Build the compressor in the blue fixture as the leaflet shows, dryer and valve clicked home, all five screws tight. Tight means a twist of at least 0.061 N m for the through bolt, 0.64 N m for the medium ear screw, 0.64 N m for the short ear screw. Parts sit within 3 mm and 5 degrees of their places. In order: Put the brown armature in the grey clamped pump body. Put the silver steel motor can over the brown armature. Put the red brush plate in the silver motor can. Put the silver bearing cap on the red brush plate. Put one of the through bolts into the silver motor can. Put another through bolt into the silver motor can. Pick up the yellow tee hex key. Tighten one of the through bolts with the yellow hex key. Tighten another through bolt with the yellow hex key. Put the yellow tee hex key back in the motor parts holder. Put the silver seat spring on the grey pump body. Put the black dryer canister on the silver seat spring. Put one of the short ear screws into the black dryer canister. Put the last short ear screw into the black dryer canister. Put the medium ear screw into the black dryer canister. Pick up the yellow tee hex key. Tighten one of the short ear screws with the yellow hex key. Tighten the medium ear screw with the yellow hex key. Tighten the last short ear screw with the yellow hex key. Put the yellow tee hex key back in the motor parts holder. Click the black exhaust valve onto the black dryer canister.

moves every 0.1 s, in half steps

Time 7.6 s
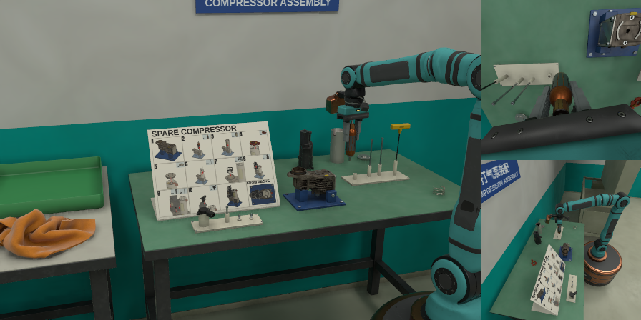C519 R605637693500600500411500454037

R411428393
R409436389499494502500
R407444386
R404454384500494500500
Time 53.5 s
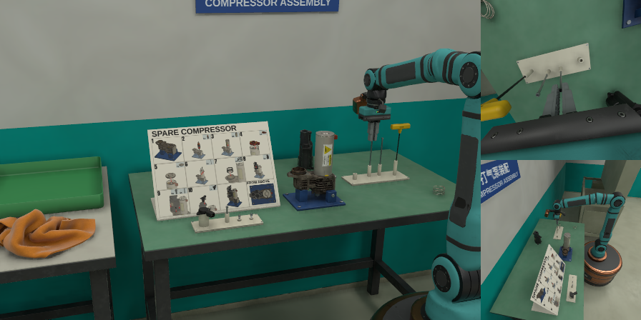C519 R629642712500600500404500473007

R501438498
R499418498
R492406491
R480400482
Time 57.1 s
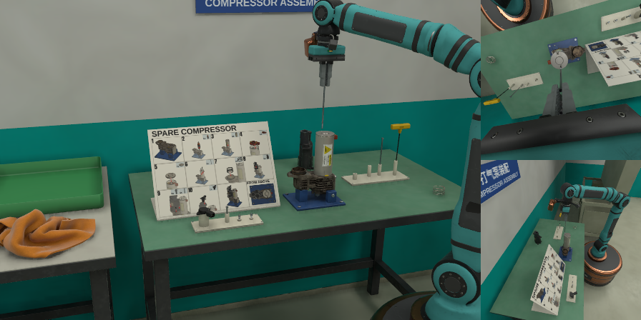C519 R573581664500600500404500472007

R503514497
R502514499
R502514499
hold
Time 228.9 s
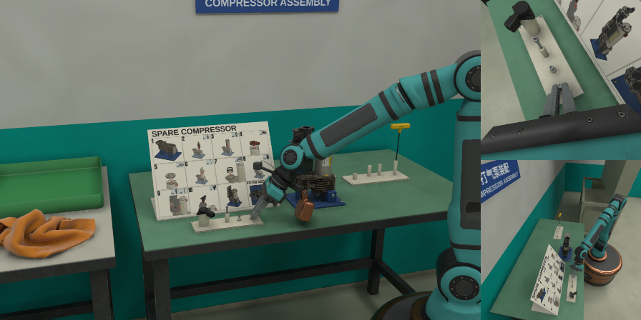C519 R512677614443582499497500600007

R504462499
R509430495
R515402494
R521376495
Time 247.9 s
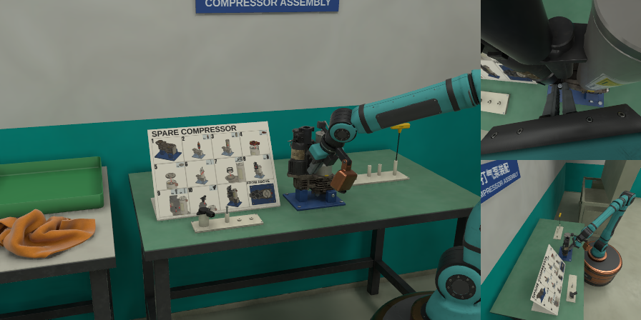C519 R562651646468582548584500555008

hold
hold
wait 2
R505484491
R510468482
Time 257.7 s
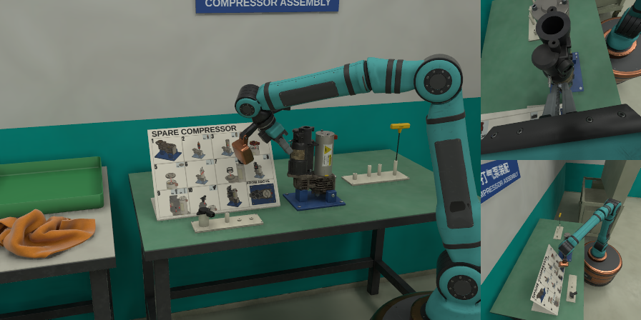C519 R544634649557579523538500407007

R503542499
R503538499
R503530499
R503518499
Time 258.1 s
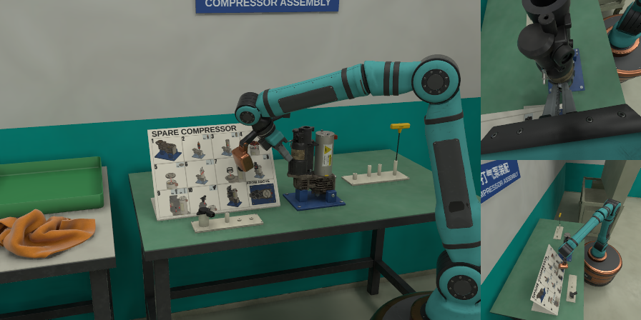C519 R544641649557579523538500407007

hold
hold
hold
hold
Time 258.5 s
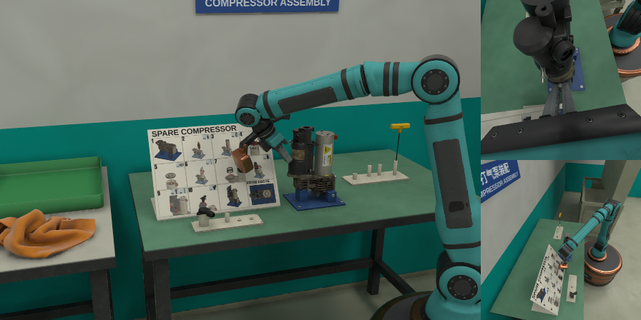C519 R544642649557579523538500408007

hold
R503498499500500500514
R503498499500500500506
hold
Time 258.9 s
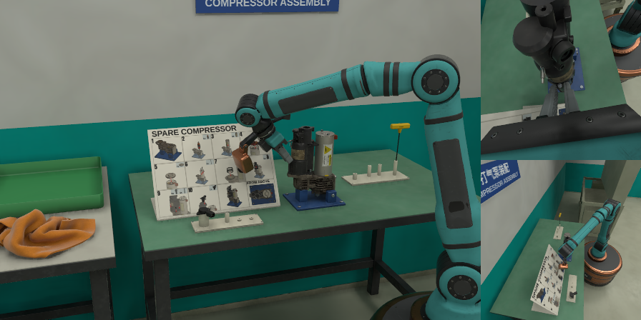C519 R544642649557579523538500408013

R503496499
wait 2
R494484494
R480466490
R464438483
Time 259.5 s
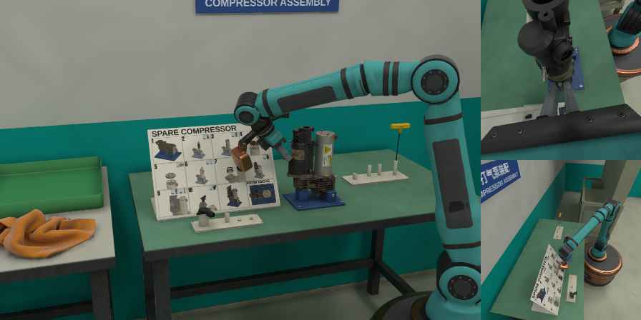C519 R542639649557579523538500408013

R451412480
R450388482500500504500
R462374489499502506527
R491370507496502511500
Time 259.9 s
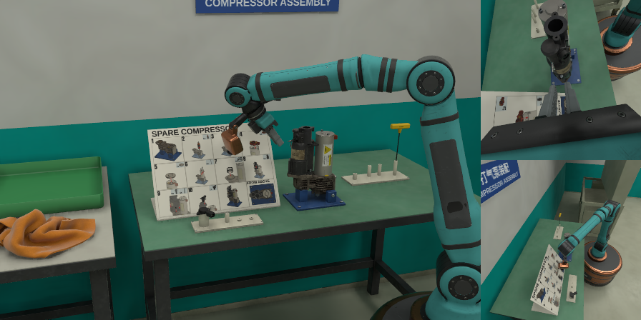C519 R535623646555580523538500407027

R525376524495504513500
R561394543493504517500
R588412555493504519500
R609434563494504519500
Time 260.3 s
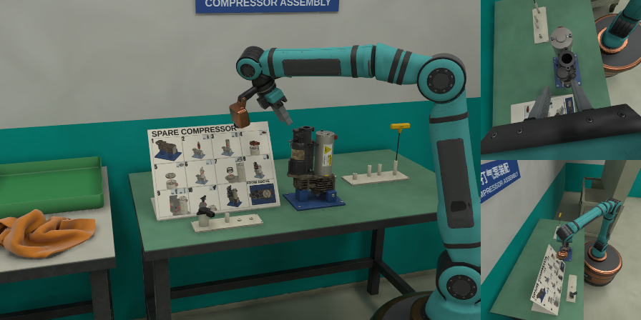C519 R543607653548586518536500407040

R619450569494504519500
R625464571492504519500
R628474571493504519500
R628482571494502517500
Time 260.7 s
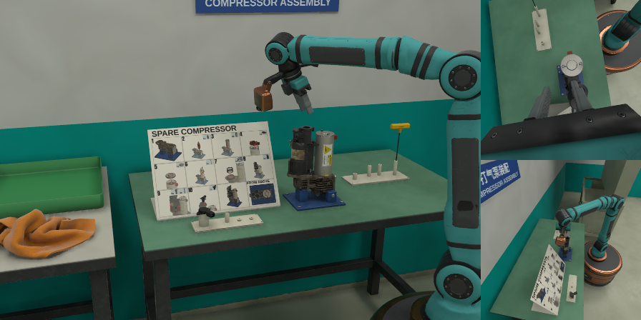C519 R561602664540591514534499406040

R630488570496502518500
R630492571496502518500
R632496573496504518500
R630500571494504517500
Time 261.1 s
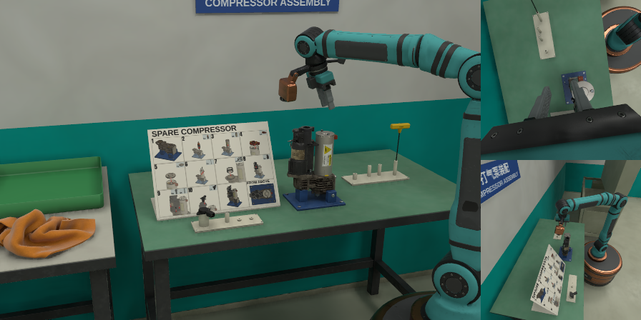C519 R581601675531595510533500405040

R630504571495504515500
R631508571496502515500
R631510570496502516500
R631512570496502516500
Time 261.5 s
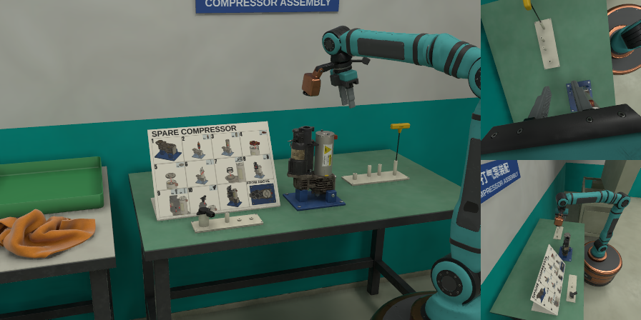C519 R601603686522597507531499405040

R632514569496502516500
R630518570496502516500
R630520570497504514500
R630522569497504514500
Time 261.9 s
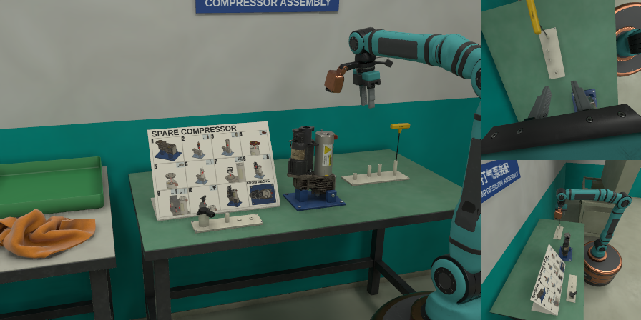C519 R620605697514599504530500405040

R628526569497504514500
R628530570497502514500
R627534568497502514500
R624540565496502513500
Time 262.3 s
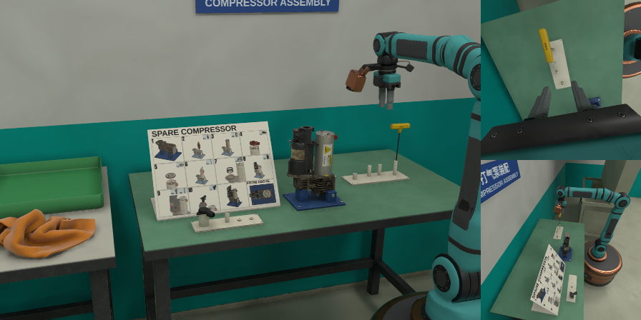C519 R640610707506600502528500404040

R617546562496502511500
R595548550497502510500
R569544535
R540532520499502504500
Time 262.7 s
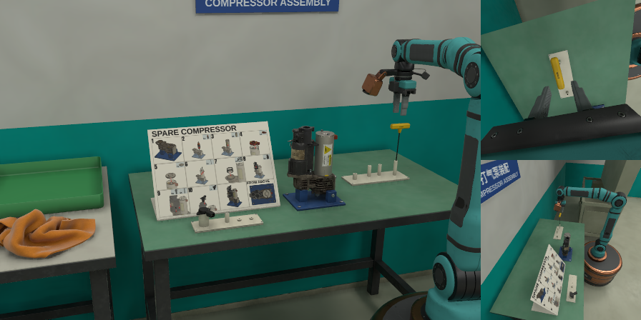C519 R654617715500600500527500404040

hold
hold
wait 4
R499498498
R497498495
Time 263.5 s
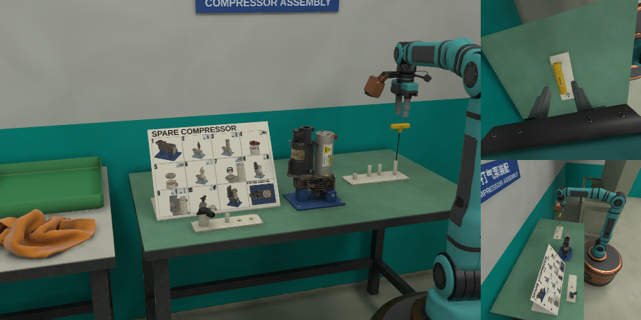C519 R656619716500600500527500404040

hold
hold
R499498498
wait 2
R504518501499500502500
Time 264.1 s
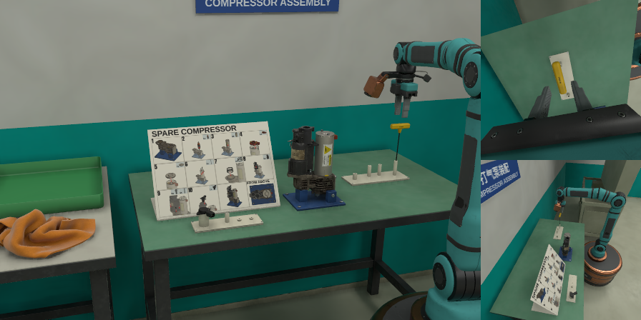C519 R655619716500600500527500404040

R505538504
R505560504
R504568501499500502500
R501562498
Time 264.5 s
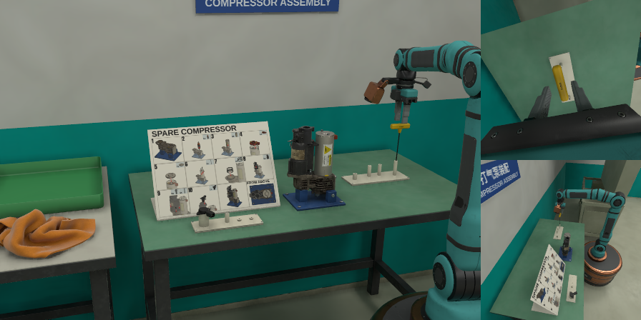C519 R656627717499600499527499404040

R501550496
R499532498
hold
hold
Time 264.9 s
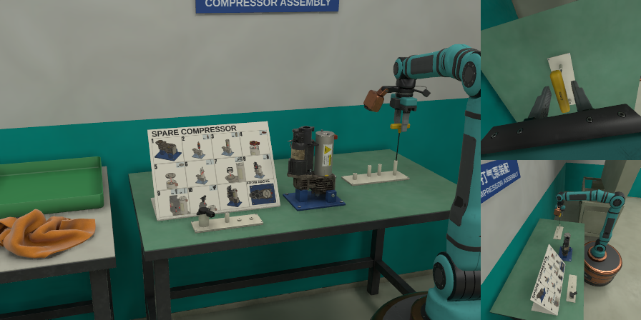C519 R656633716498600499527499404040

hold
hold
R501498498500500500460
hold
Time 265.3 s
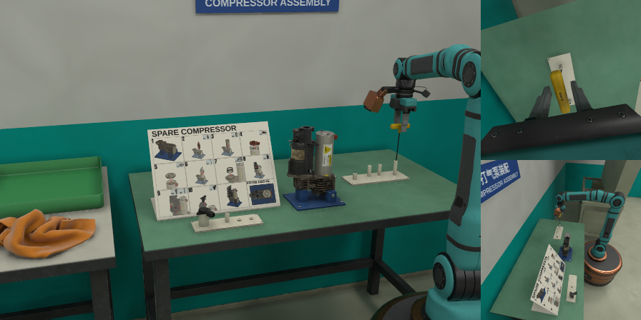C519 R656634717498600499527499404028

hold
hold
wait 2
R501482498
R501464498
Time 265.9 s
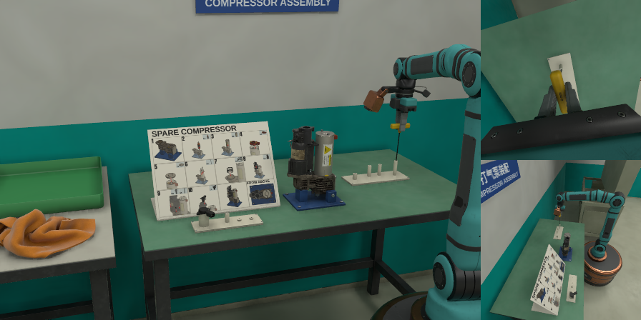C519 R656633717498600499527499404017

R499438496
R499416496
R499402498
R501394498
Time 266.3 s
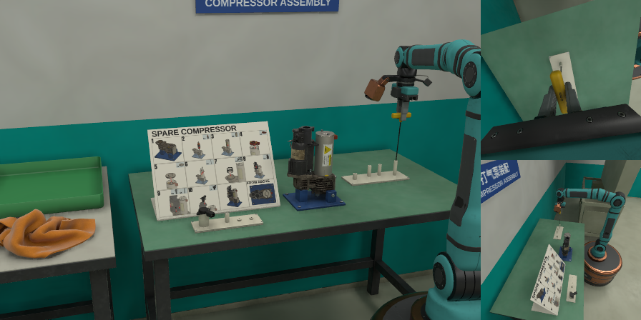C519 R656621716498600499527500404017

R501404498
R501420498
R499446498
hold
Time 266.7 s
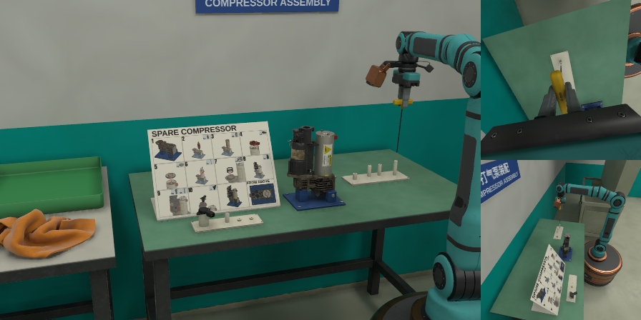C519 R656610716498600499527499404017

hold
hold
hold
R488480491500492500500
R471462484500482500500
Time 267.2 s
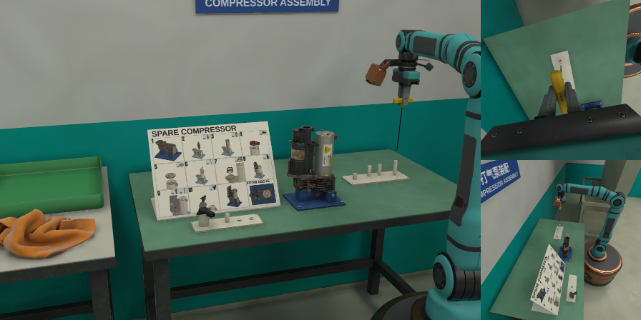C519 R656608716498600499527499404017

R444450472500464500500
R418448460500448500500
R398452453500436500500
R386458445500428500500
